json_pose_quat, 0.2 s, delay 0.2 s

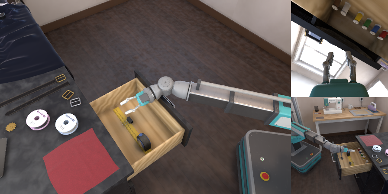R 953 16 167, 80 56 -20, -57 62 -55, 30. Camera 773 474 905, 12 -58 -81, -99 -17 -2
{"arm": {"position": [0.953, 0.016, 0.167], "rotation": [0.634, -0.439, 0.637, 0.007], "gripper": 0.030}}

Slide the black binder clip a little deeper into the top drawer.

{"arm": {"position": [0.966, 0.019, 0.119], "rotation": [0.527, -0.425, 0.735, 0.048]}}
